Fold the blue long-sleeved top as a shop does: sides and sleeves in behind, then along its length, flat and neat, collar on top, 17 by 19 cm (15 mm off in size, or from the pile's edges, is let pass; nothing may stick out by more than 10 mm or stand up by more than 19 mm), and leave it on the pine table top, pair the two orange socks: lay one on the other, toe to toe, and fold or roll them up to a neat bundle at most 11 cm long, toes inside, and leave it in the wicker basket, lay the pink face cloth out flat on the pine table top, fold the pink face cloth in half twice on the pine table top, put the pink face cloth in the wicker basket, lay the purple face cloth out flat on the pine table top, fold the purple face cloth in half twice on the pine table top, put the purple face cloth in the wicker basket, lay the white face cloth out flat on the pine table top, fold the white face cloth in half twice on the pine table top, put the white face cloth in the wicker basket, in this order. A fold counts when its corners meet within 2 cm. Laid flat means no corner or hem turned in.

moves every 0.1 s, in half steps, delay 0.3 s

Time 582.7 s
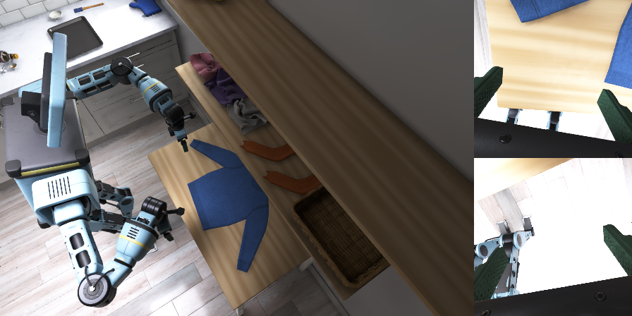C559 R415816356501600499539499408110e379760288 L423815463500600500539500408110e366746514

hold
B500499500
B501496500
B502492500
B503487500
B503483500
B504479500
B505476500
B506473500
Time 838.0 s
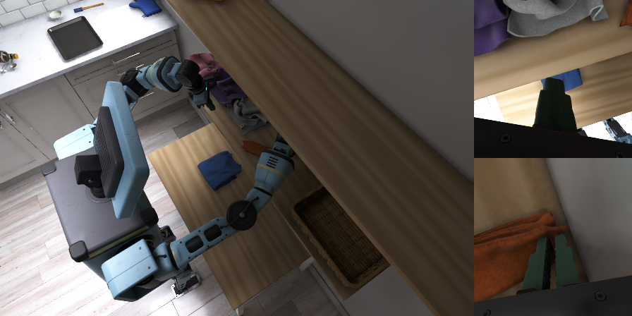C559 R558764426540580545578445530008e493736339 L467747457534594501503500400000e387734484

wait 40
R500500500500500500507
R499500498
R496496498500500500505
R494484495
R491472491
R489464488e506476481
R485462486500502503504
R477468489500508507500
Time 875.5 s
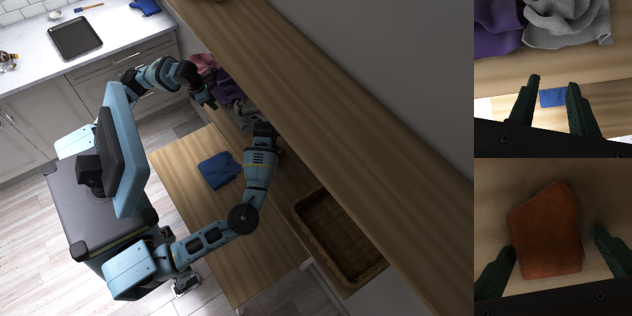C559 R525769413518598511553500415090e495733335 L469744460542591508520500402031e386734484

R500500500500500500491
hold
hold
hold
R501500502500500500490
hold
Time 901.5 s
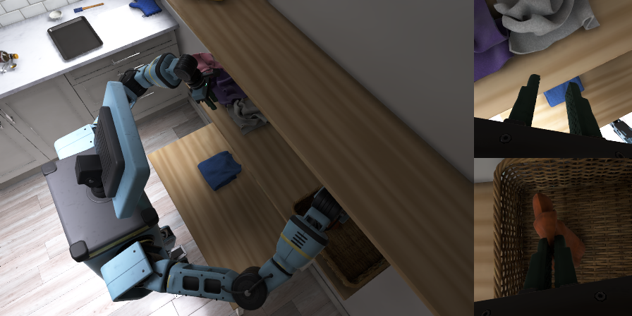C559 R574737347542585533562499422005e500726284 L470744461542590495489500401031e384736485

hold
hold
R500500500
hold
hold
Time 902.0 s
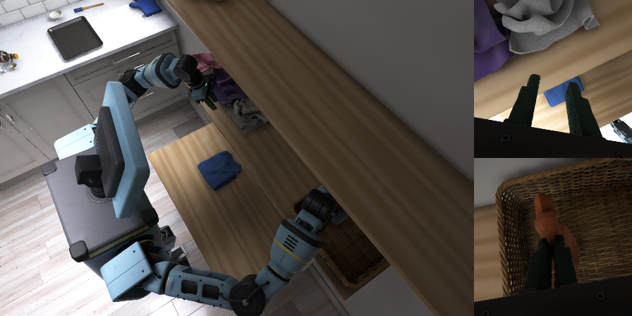C559 R573733346552579533553500415005e499726279 L470744461542590495489500401031e384736485

hold
hold
hold
hold
hold
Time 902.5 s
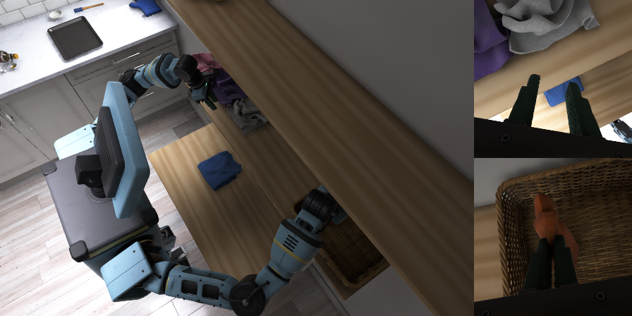C559 R573733346552579533553500415005e499726279 L470744461542590495489500401031e384736485

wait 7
R489502515
R480504530498502501500
R482506523496502505500
R493512508496500508500
R504522495496500508500
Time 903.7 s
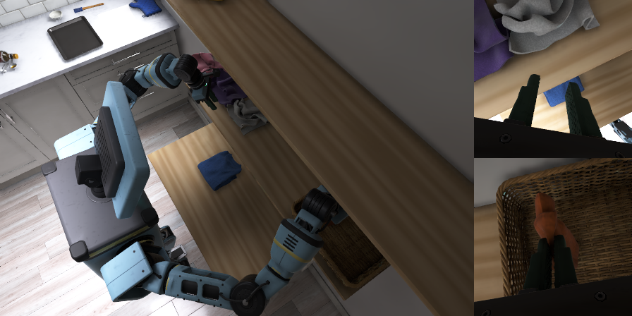C559 R573733348552579533553500415005e499727279 L470744460542590495489500401031e384736485

R508530487494500509500
R512532479491500509500
R515530477487500509500
R519530471485502511500
R521530467487502509500
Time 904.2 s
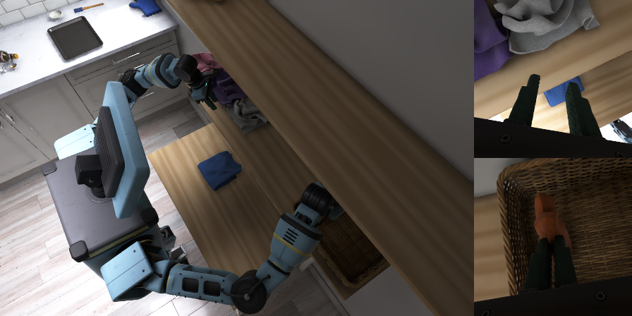C559 R571738349547584529553500415005e500727282 L470744460542590495489500401031e384736485

R521532465489502508500
R521532465486502508500e501496512
R521528467486502508500e500494517
R519524469488502507500
R518524470489502505500
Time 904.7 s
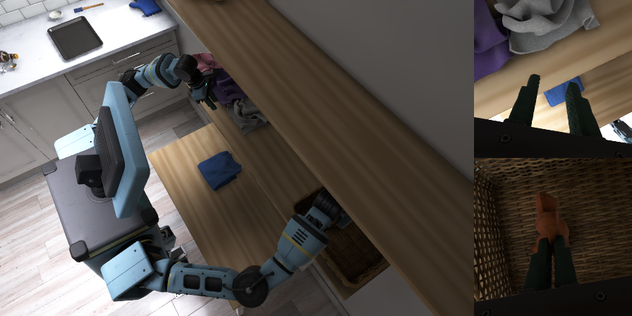C559 R576746341539590519552495415005e501728286 L470744461542590495489500401031e384736485

R519524469489502505500
R519516469491500504500
R517510473492500503500
R510506483496502501500
hold
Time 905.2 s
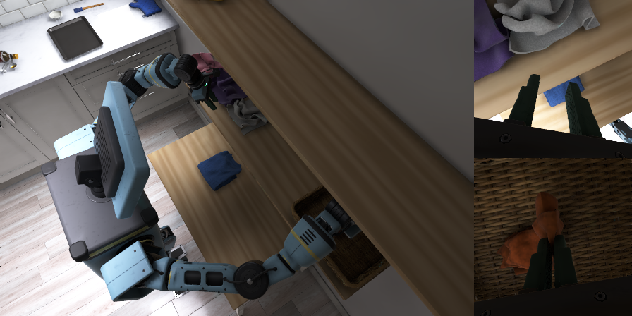C559 R581753333533594509552489415005e501727291 L470744461542590495489500401031e384736485

hold
hold
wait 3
R493490508497496502500
R483480515495494504500
R479482518495494504500
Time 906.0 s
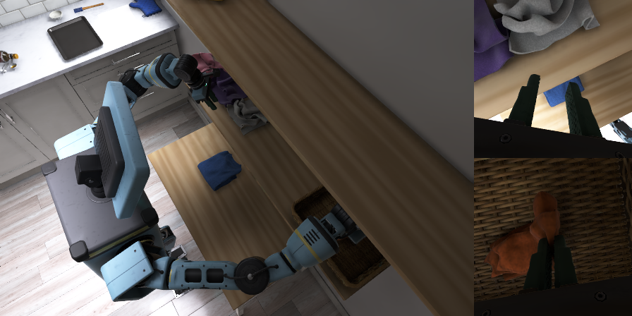C559 R584755328532595504552486416005e501727293 L470744461542590495489500401031e384736485

R476490518494494505500
R474496519494492505500
R474500522495492504500
R474500522495492504500
R475500520495494504500
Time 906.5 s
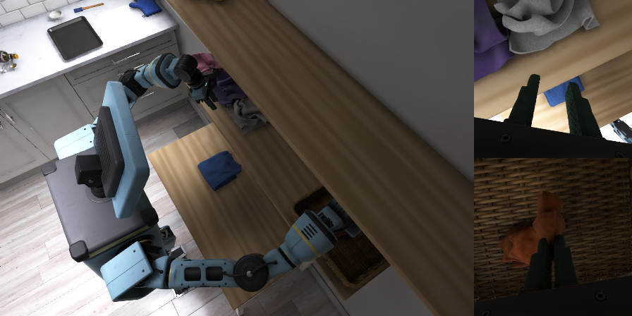C559 R579752332529596502557485419005e501725295 L470744461542590495489500401031e384736485

R475504520497494502500
R477508519498494501500
R480512517498494504500e498500494
R482512513498496504500
R489508508498498501500
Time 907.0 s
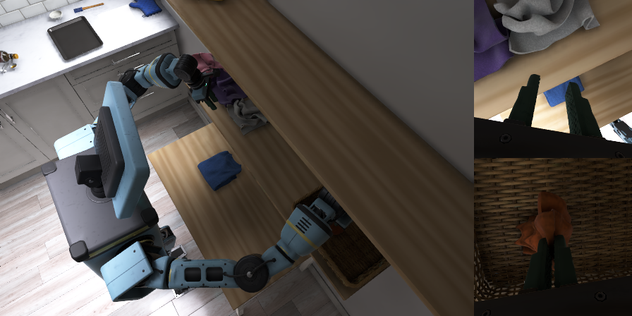C559 R572752338526597500562483424005e501726294 L470744461542590495489500401031e384736485

hold
R500500500
hold
R500500503
R498502511504510499500
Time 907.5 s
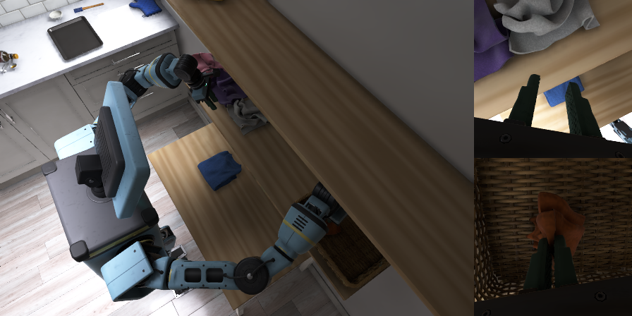C559 R569754341524597499565483426005e501726293 L470744461542590495489500401031e384736485

R494506519508520501500
R492508523510524503500
R494510522510524503500
R495510521510524503500
R495510521510524503500
R496512518510524503500
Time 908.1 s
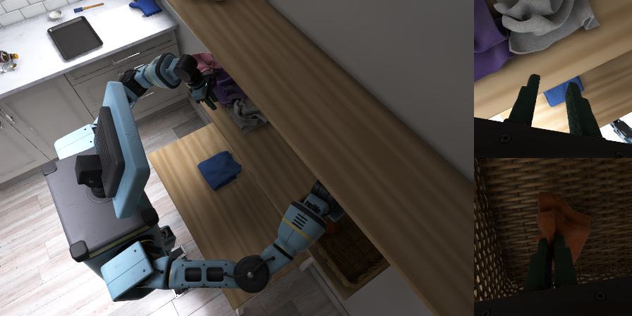C559 R568755344523597501556487418005e502727294 L470744461542590495489500401031e384736485

R496512515510522503500
R497508510507514502500
R500502503501506502500
R500500500
hold
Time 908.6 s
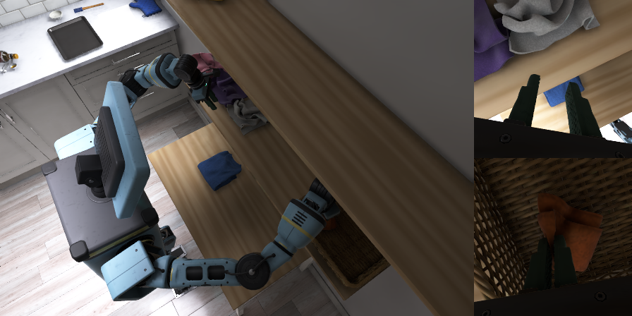C559 R566758349521598505536497407005e502729296 L470744461542590495489500401031e384736485

hold
hold
R502510506503514500500
R501518512506526501500
R500522510506524501500
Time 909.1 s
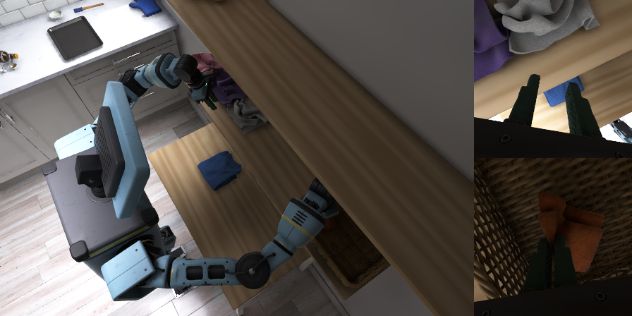C559 R566758350521598505534497406005e502729297 L470744461542590495489500401031e384736485

R501522504507518500500
R501518502507516500500
R500512500506514501510
R501504502504508502504
R501500504503504500508
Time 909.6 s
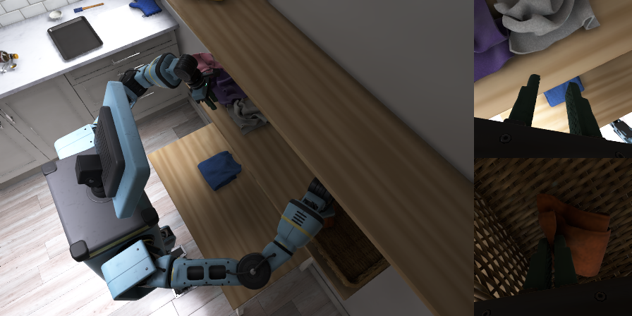C559 R566763352522597506516503401005e503732297 L470744461542590495489500401031e384736485

R500494507
R501490509
R504490512
R507494517
R509494519
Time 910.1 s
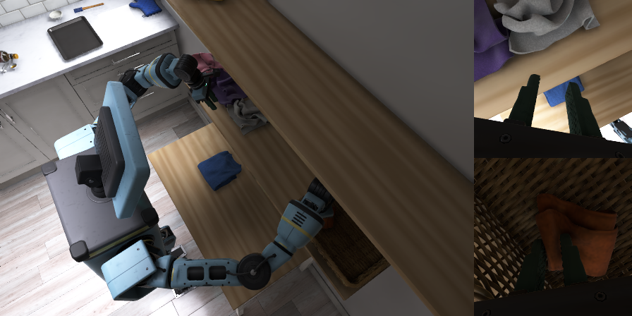C559 R567763353522597508511505401018e503733296 L470744461542590495489500401031e384736485

R507488517
R504470509
R501454502499498498517e493468518
R495450494497488500500
R493456483494480499529
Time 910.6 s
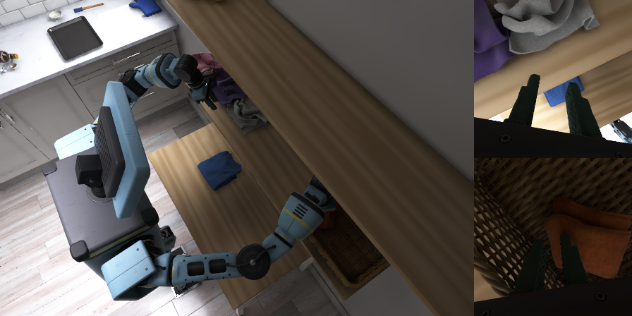C559 R568760357521597508511505401018e502731303 L470744461542590495489500401031e384736485

R488466474494478499500
R482466461494478499521
R477470448493476500500
R474476444496478501500
R481488464497486500500
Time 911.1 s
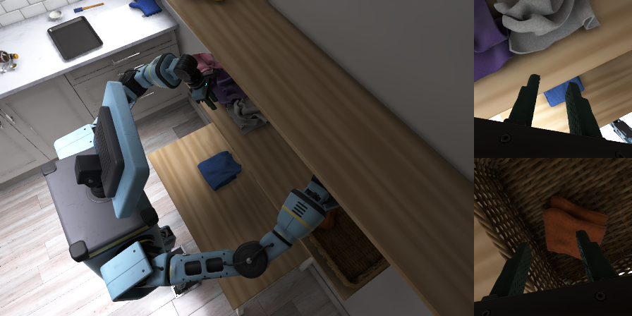C559 R566748353521597507525502403059e501724303 L470744461542590495489500401031e384736485

R493496488498496501500
hold
hold
hold
hold
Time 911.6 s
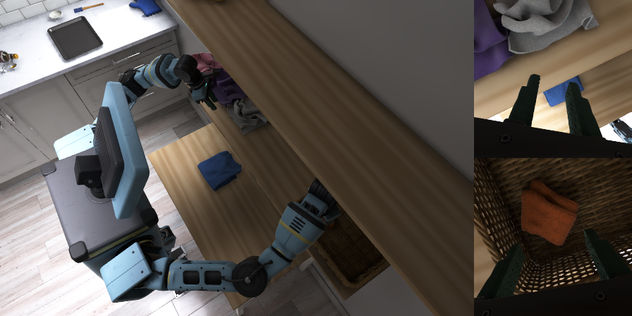C559 R562744343520598507537499407070e500723292 L470744460542590495489500401031e384736485

hold
R500500500
hold
hold
hold
R503502498500484500505
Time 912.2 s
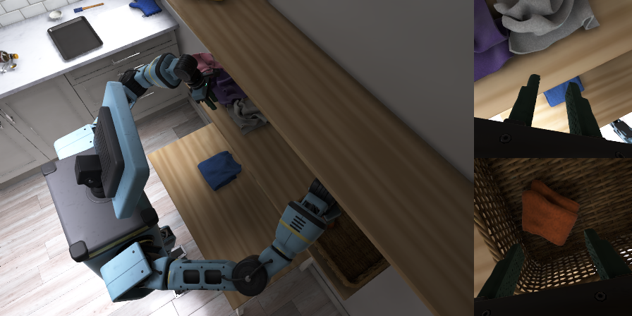C559 R562744344520598506537499407070e500723292 L470744461542590495489500401031e384736485

R506504498500468500509
R508504497498464501500
R508504497498464501505
R507504500500464503500
R507504500500464503505
R506504498500464500500
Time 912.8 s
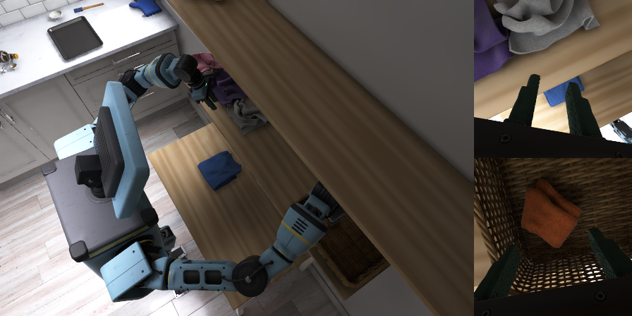C559 R563744343518598510554498416079e501724292 L470744460542590495489500401031e384736485

R508504497500464500505e499494506
R508504497498466501500
R506502498498466501505
R506504498498464501500
R508504497498464501505
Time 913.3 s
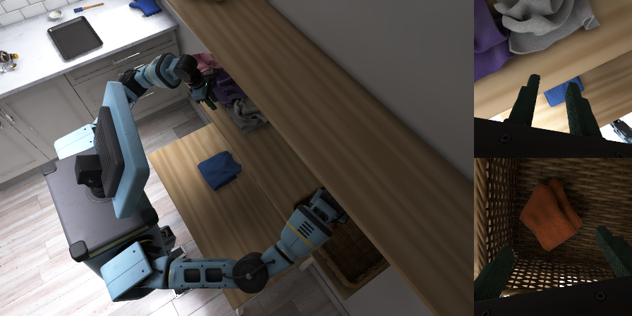C559 R565746343512598515580499440094e501724294 L470744461542590495489500401031e384736485

R508504497500464500500
R506504495500468500500
R503502498498480501500
hold
R500500500500500500500
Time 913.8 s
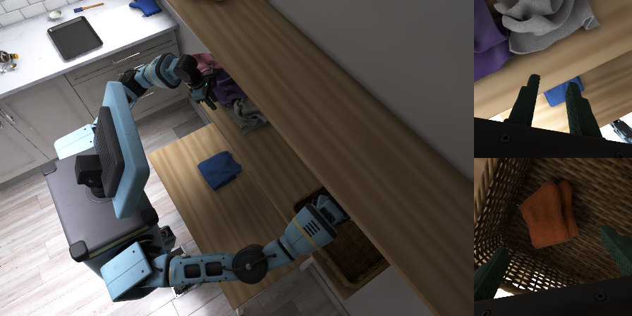C559 R567747342505598517596500470104e501722300 L470744461542590495489500401031e384736485

hold
R500504500500500500496
R501520512502500499500
R503538520504498499493
R504544519504498499500
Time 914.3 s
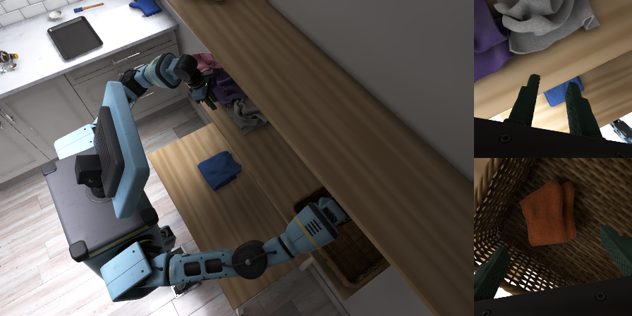C559 R567747341503598517598500479104e500722302 L470744461542590495489500401031e384736485

R505542516504498499500
R503536510
R499534506
R498532501
R500528500
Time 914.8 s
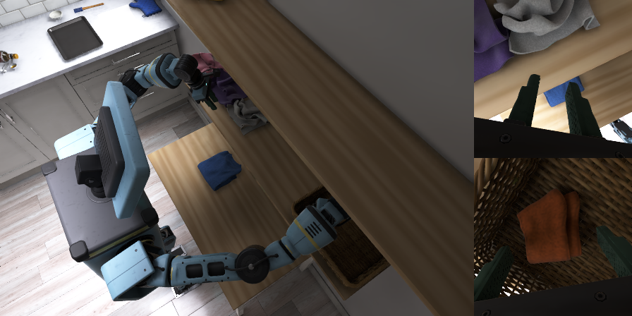C559 R568756346504598520598500480097e502728300 L470744461542590495489500401031e384736485

R500526500e501508487
R500522503
R500512500
hold
hold
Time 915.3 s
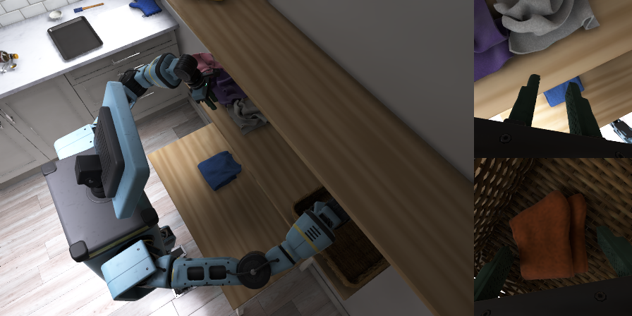C559 R568765346504598520598500481097e503733297 L470744461542590495489500401031e384736485

hold
R500500500500500500489
hold
hold
hold
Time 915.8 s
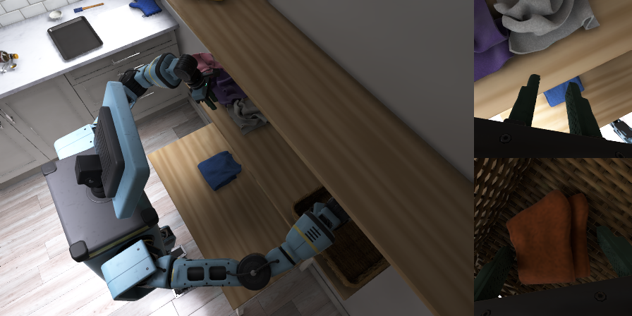C559 R568766346504598520598500481094e503733296 L470744461542590495489500401031e384736485

R500502500500500500489
hold
hold
hold
R500502500500500500490
hold
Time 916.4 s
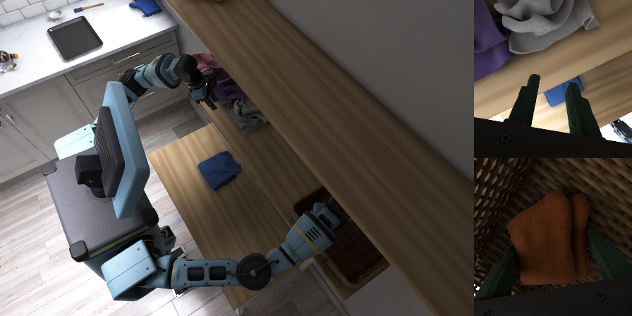C559 R568766346504598520598500481075e503733296 L470744461542590495489500401031e384736485

hold
hold
R502500499500500500489
R503502500
R501502502
hold
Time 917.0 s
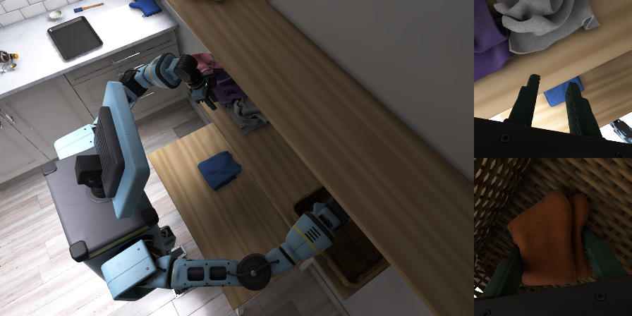C559 R568767346504598520598500481065e503733296 L470744461542590495489500401031e384736485

hold
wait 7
R500500500500500500512
hold
hold
hold
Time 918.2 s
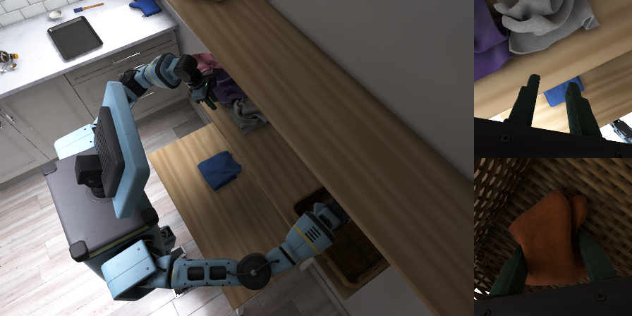C559 R568767347504598520598500481054e503734297 L470744461542590495489500401031e384736485

R500500500500500500512
hold
hold
hold
R500498500500500500512
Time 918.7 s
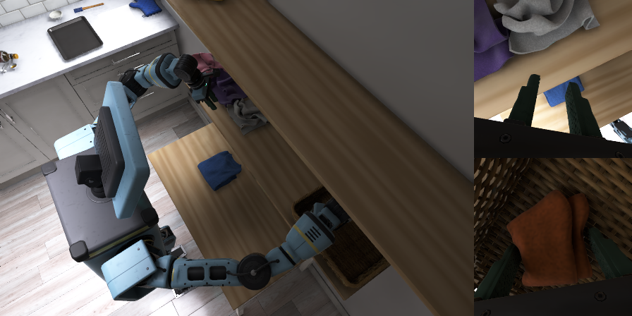C559 R568767347504598520598500481078e503734297 L470744461542590495489500401031e384736485

hold
R500490500
R500480500
R499466498
R499456496
R500452493500500500508
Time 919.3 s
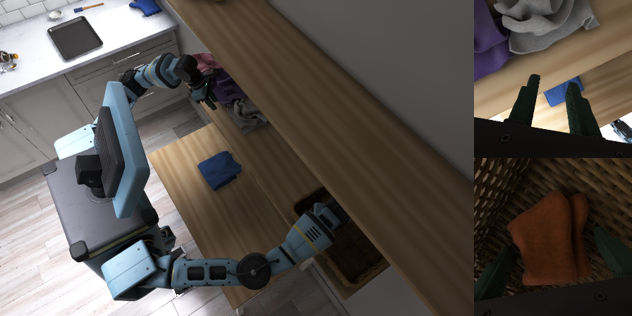C559 R568766346504598520598500481090e503733297 L470744461542590495489500401031e384736485

R500454490497502500500
R498454484496502501511
R496452481494502502500
R495462484
R497484492
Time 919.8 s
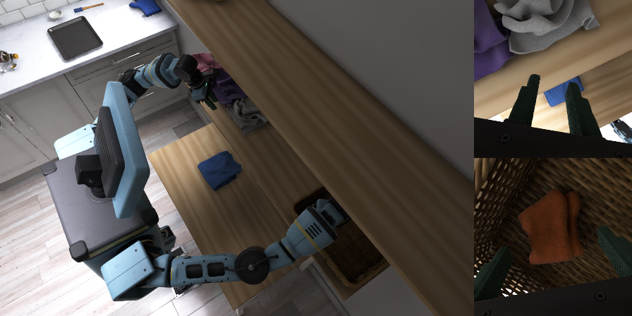C559 R568754345504598520598500480098e502727300 L470744461542590495489500401031e384736485

hold
hold
hold
R495490504506502498490 L486498528500486503495
R488478504515504497480 L474496556501472504491
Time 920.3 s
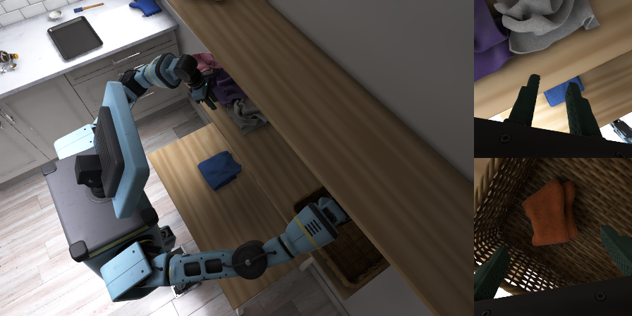C559 R567747342503598517598500479104e500722303 L470744461542590495489500401031e384736485

R480476503519504496500 L468496568501468504500
R474480504519504496488 L468498568499468506496
R465486506515504497500e494514435 L470498567500466507500
R454488509513506498492 L472498567500468507497
R438490513512508499500 L469500570499470506500
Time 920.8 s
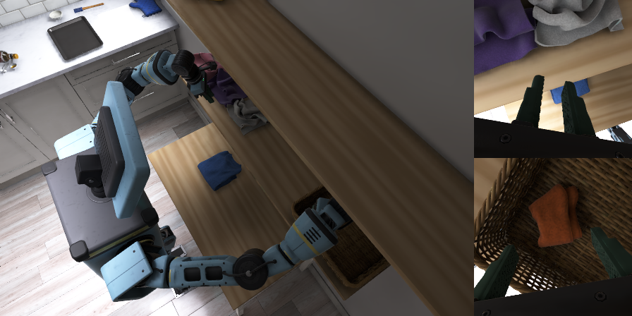C559 R565743342506596526597500477084e501724294 L465744470540591502505500400022e380735487

R419492517509508499492 L467500571499470506497e475492506
R403494524506508498500 L469500570499470506500e478490504
R397494528507508500493 L471500568498470504500
R402496532506508501500 L474500566498474504500
R410502533503508500494 L477502564498476507497
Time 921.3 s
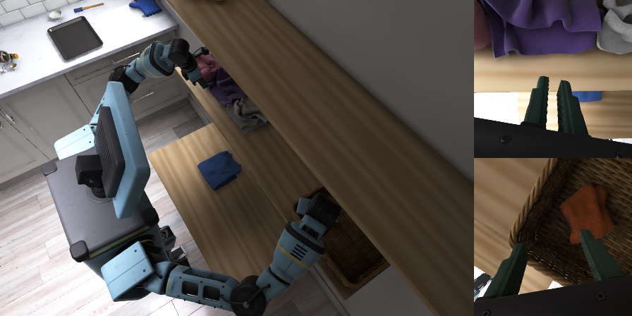C559 R550740345511593536596500471060e499729277 L457744489533594512535500406012e373734488

R413506534500508503500 L479500560498480504500
R416508534496506505495e500488507 L481500556500484503500
R417512536495506504500 L481500556498484504500
R418514537495508504494 L483500555498484504500
R419520542495508504500 L487502554500486503500
